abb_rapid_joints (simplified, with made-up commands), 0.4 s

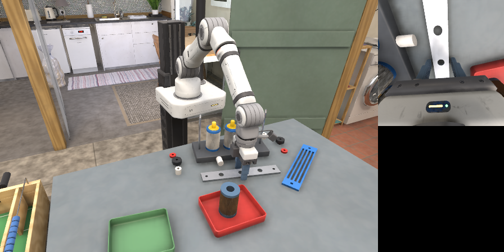R joints 10 50 77 0 53 -82, 699 -115 15, 0 0 -100, 95 -31 0, 50. Torso joints 494. Camera 1187 -577 583, -76 40 -51, 46 89 0
MoveAbsJ [10.1,50.2,76.9,-0.3,53.0,-81.8], v10, fine, tool0;
g_MoveTo 49.6;
Set_torso [493.9];

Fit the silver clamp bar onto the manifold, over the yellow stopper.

MoveAbsJ [10.1,50.1,76.8,-0.3,53.1,-81.8], v10, fine, tool0;
g_MoveTo 0.6;
